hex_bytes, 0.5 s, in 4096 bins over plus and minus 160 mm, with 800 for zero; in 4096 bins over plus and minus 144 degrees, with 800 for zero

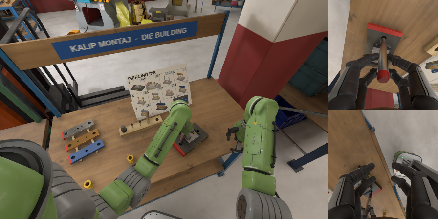R 331 632 322, 0 100 0, 2 0 -100, 37, tips 18 -26 146, 18 27 147, -18 27 147, -18 -27 147. L 108 678 413, 19 96 23, -76 0 65, 14, tips 18 14 146, 18 -15 146, -18 -5 146, -18 5 145. Base. Camera 820, 0 76 64, 100 0 0

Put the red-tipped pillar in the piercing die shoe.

800800800800800800B4280080080080080080080080080080080080080A7FD822800800800FFA800800800800800800800800800800800800800800800
